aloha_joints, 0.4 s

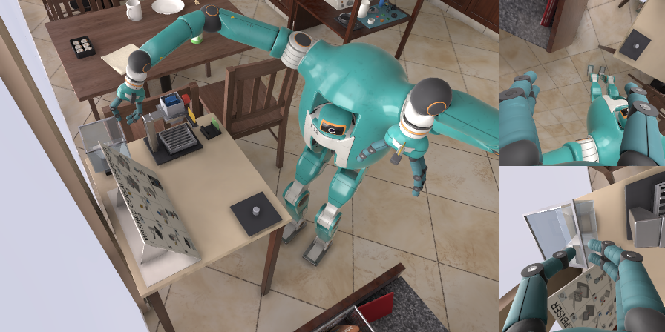R joints 102 86 -101 68 -81 59 36, 585 -573 229, 37 -18 -91, -78 48 -41, 17, tips 0 -18 145, 12 17 146, -12 17 146. L joints 130 81 -77 94 -58 115 -38, 392 283 482, 0 0 -100, 6 -100 0, 126, tips 0 75 145, 12 -74 147, -12 -74 147. Torso joints 470. Base. Camera 1039 362 1167, -49 -39 -78, -66 75 4
[2.270, 1.410, -1.348, 1.634, -1.005, 2.008, -0.666, 1.00, 0.000, 0.075, 0.145, 0.012, -0.074, 0.147, -0.012, -0.074, 0.147, 1.775, 1.494, -1.759, 1.193, -1.411, 1.025, 0.622, 0.14, 0.000, -0.018, 0.145, 0.012, 0.017, 0.146, -0.012, 0.017, 0.146, 0.470, 0.000, 0.000, 0.000]

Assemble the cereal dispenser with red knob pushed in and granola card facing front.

[2.269, 1.409, -1.348, 1.634, -1.004, 2.008, -0.667, 1.00, 0.000, 0.075, 0.145, 0.012, -0.074, 0.147, -0.012, -0.074, 0.147, 1.723, 1.467, -1.738, 1.136, -1.398, 0.942, 0.434, 0.16, 0.000, -0.019, 0.146, 0.012, 0.018, 0.146, -0.012, 0.018, 0.146, 0.470, 0.000, 0.000, 0.000]
